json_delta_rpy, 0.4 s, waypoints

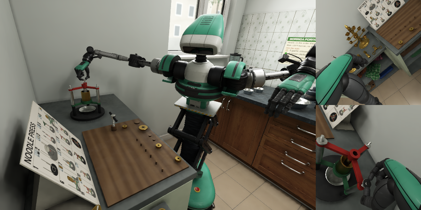R 376 -726 226, 1 0 -100, 98 18 1, 9, tips 17 29 107, 18 63 108, 6 45 63, -10 43 56, -22 42 51. L 322 411 321, 1 0 -100, -87 50 -1, 96, tips 15 12 123, 21 -106 124, 4 -106 125, -13 -107 122, -28 -104 102. Base. Camera 1003 339 539, -77 -51 -39, -57 82 5

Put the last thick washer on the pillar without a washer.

{"right": {"position": {"x": 0.0, "y": 0.0, "z": -14.0}, "grip": 0.08, "thumb": {"thumb_x": -0.1, "thumb_y": 0.0, "thumb_z": -0.5}, "index": {"index_x": 0.5, "index_y": -0.5, "index_z": -0.5}, "ring": {"ring_x": 0.7, "ring_y": -0.5, "ring_z": 0.5}, "little": {"little_x": 0.6, "little_y": -0.5, "little_z": 0.4}}, "left": {"position": {"x": 0.7, "y": 0.7, "z": 0.2}, "rotation": {"roll": -0.2, "pitch": -0.1, "yaw": 0.3}}}
